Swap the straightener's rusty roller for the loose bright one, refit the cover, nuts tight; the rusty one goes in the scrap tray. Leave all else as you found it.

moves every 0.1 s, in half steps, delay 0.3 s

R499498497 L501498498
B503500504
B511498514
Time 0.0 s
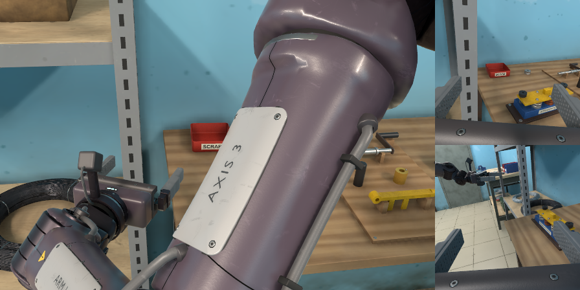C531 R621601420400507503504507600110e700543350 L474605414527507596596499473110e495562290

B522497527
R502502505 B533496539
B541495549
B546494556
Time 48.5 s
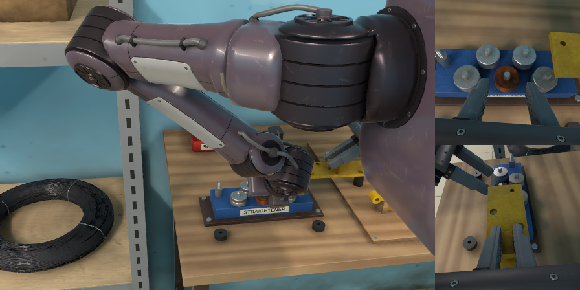C531 R569635471419557487483500599013e681550450 L530648459493570571599500510044e465554403

R522498501 L499510508500500500460e502520494
R511496500 L499504502500500500460e500510496
L499500497500500500460e501506498
hold
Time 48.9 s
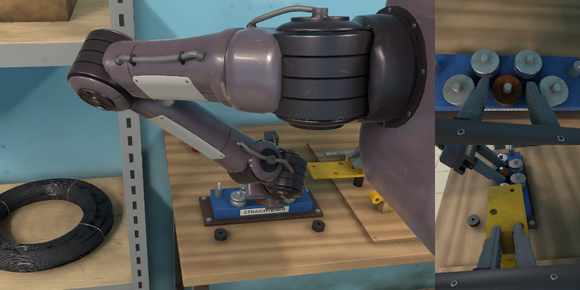C531 R579635472419557486483500599013e686548446 L530653463492571570599500510044e465560402

L499498497500500500490
L499498497500500500490
L501498498502500501490
hold
hold
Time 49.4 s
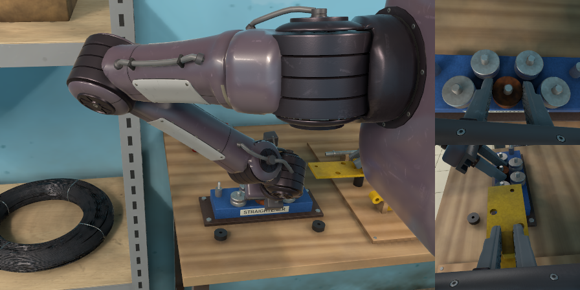C531 R579635472419557486483500599013e686548446 L529653464492571570599500510035e465560401

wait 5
R497496497 L498498495
hold
hold
hold
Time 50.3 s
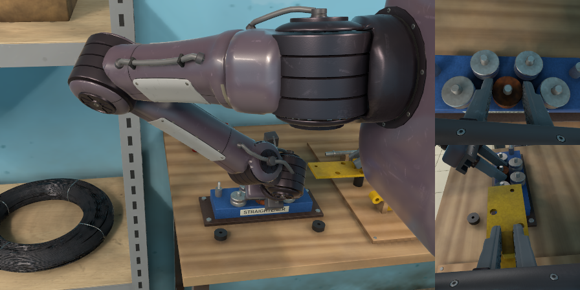C531 R579635472419557486483500599013e686548446 L530653464492570571599501510035e465560402

L499486497
L499470497
L500452496
L499440497
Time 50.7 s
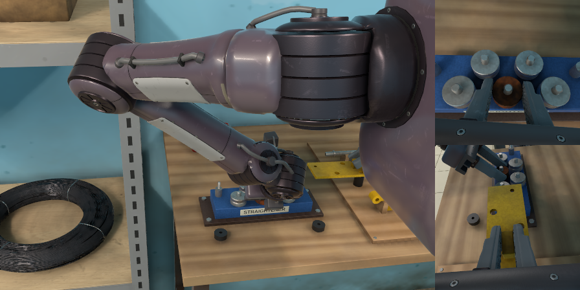C531 R579635472419557486483500599013e686548446 L529652463492570571599501510035e465559401

L494448508
L487464525500498500500
L477480553
L468492578
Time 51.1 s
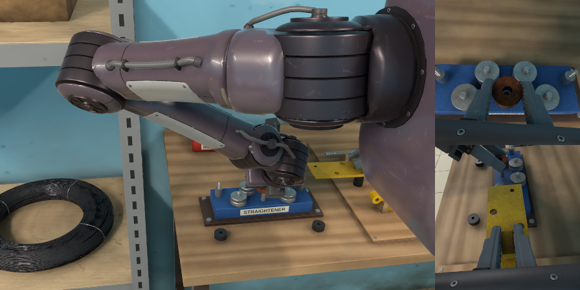C531 R578635472419557486483500599013e686548446 L529642464492570571599501510035e461557395

L463498595501498498500
L461498605
L460496607500498500500e524496545
L458494606e529492550
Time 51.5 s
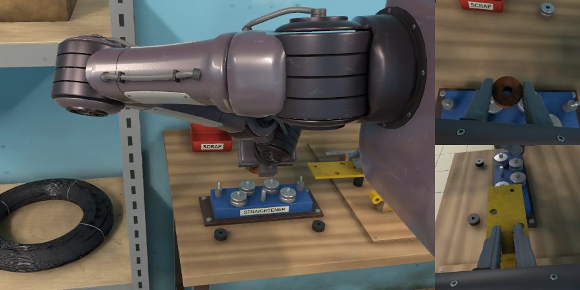C531 R578635472419557486483500599013e686548446 L524639478492571570599501511035e462558396

L458494606502498501500
L456496605502498501500
L457498608500498500500
L458500606
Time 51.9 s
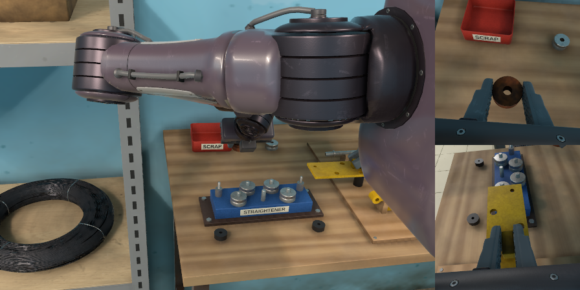C531 R578635472419557486483500599013e686548446 L514638502491571570599500513035e467558406

L462512597502498501500
L466524583
L474530561502498501500
L483526539
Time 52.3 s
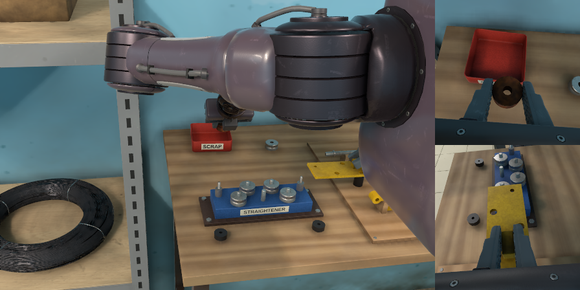C531 R578635472419557486483500599013e686548446 L505639526490571570599500514035e478560417

L491520520
L494512508
L497504503
L499500497
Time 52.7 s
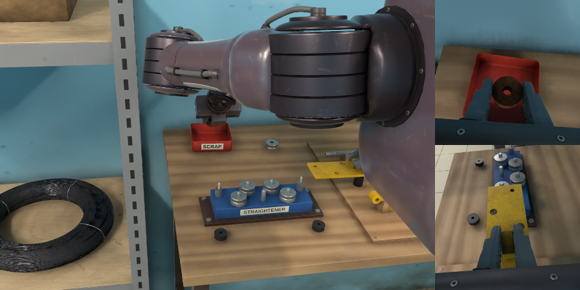C531 R579635472419557486483500599013e686548446 L500646539489571570599500516035e488564424

hold
hold
L499506497
L499518497
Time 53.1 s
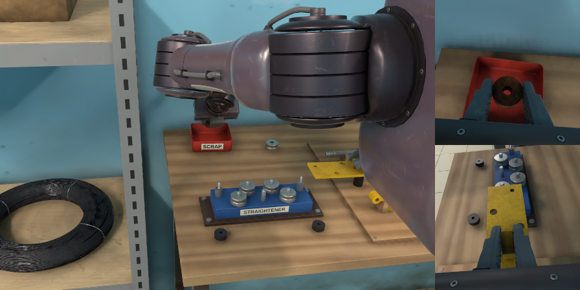C531 R579635472419557486483500599013e686548446 L499647540489571570599500516035e489565424

L499534497
L498542499
L501540498
L500530496
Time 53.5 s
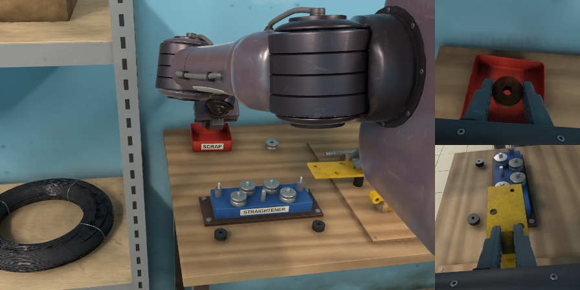C531 R579635472419557486483500599013e686548446 L499651541489571570599500515035e492568425

L501520494
L500512496501500498510
hold
hold
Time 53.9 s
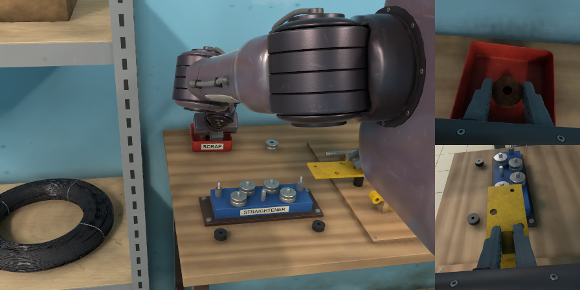C531 R579635472419557486483500599013e686548446 L499659541489571570599501516035e498572426

L499498493
hold
hold
hold
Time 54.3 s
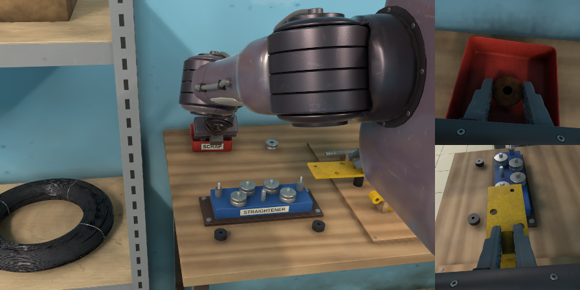C531 R579635472419557486483500599013e686548446 L499661541489571570599500515045e499573426

hold
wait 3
L499494493
hold
L500496496
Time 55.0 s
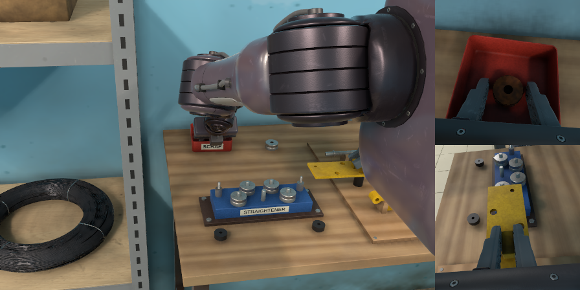C531 R579635472419557486483500599013e686548446 L499661541489571570599500515045e499573426

hold
L502494494
L501482494
L500466496
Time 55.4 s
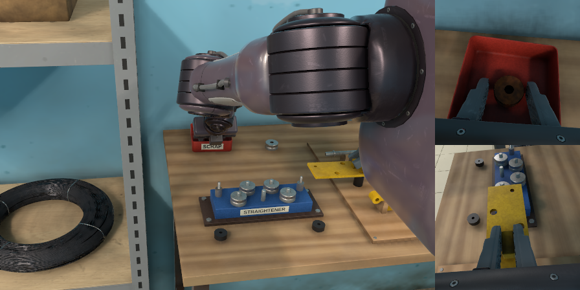C531 R579635472419557486483500599013e686548446 L499661541489571570599500515045e499573426

L500448496500502500500
L508440492500506500505
L530456487500508500500
L559480480500510500500
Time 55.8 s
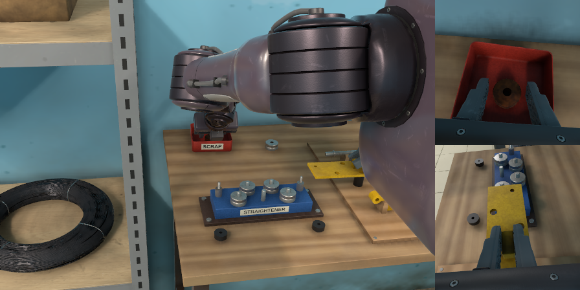C531 R579635472419557486483500599013e686548446 L499654541490571570599500515045e493569425

L591494472500514500500
L611498465500516500500
L618498464500518500500e517498512
L613498466500518500500
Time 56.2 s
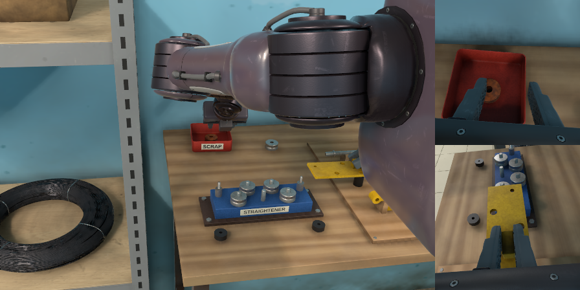C531 R578635472419557486483500599013e686548446 L512648537495571571600500507050e489565424

L591500472500514500500
L567504477500510500500
L539508484500506500500
L519508491500504500500
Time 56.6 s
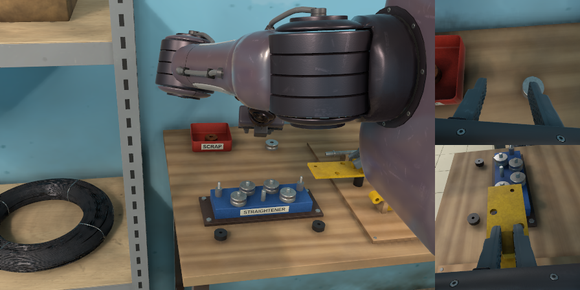C531 R579635472419557486483500599013e686548446 L536649531504571571600500495050e491565425

L506504496
L502500496
hold
hold
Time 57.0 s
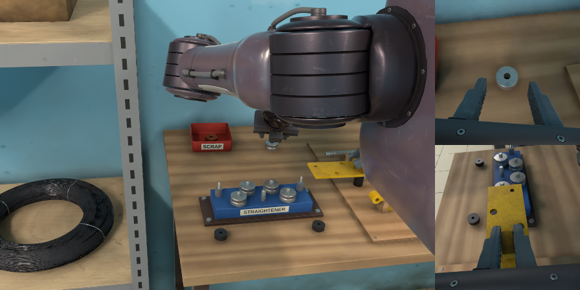C531 R579635472419557486483500599013e686548446 L542650529506571570600500491050e493566426

hold
hold
L496498498
hold
L498498499
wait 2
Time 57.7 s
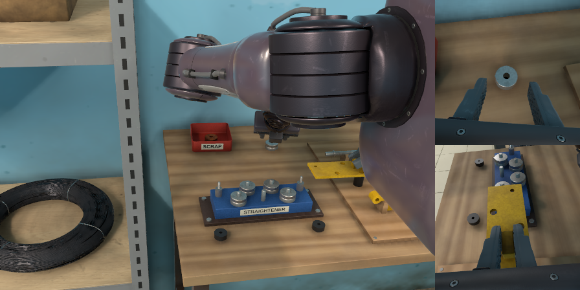C531 R579635472419557486483500599013e686548446 L542651529506571570600500491050e493566426

hold
L500506500
L499516506501500498500
L500528515
L499536523
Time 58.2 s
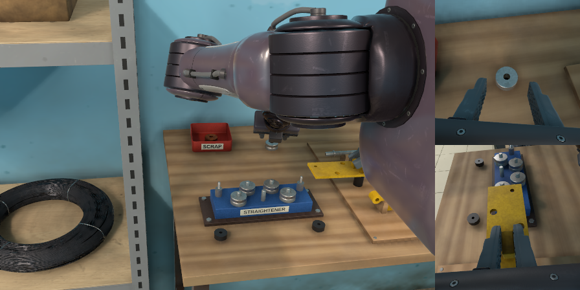C531 R579635472419557486483500599013e686548446 L542651529506571571600500491050e494567426

L502534525
L501526522
L500516515
L499506508
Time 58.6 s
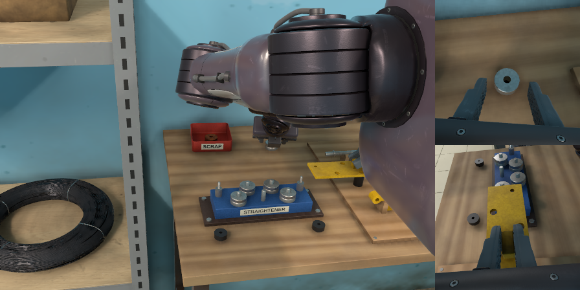C531 R579635472419557486483500599013e686548446 L542658534506571570600500491050e502571428

L498502499
hold
hold
L499496497500500500460
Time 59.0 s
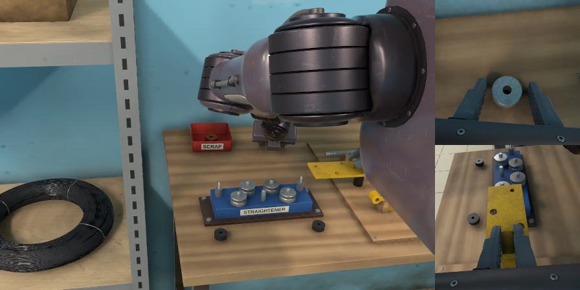C531 R579635472419557486483500599013e686548446 L542662538507571571600500491050e508574429

L499496497500500500460
L499496497500500500460
hold
L500496496500500500460
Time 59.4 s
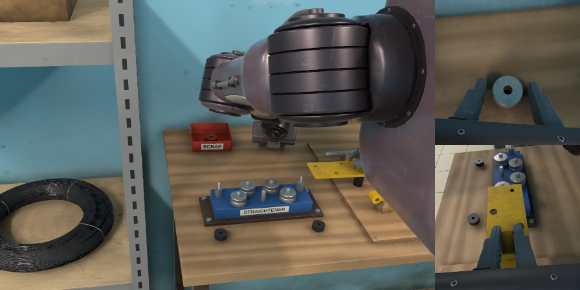C531 R579635472419557486483500599013e686548446 L542662538506571570600500491050e508574429

L500498496500500500490
L500498496500500500490
L498498495500500500490
hold
hold
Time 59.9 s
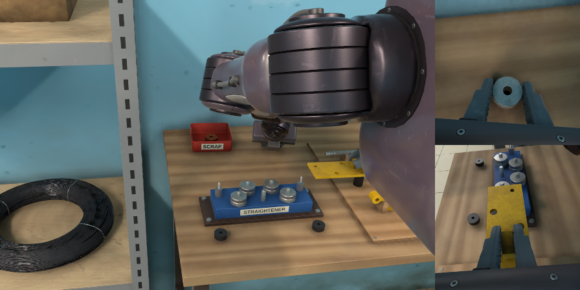C531 R579635472419557486483500599013e686548446 L542662538506571570600500491035e508573429

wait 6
L498484495
L497466492
L495438482503498499500
L492418464503496499500
L488416438500494500500
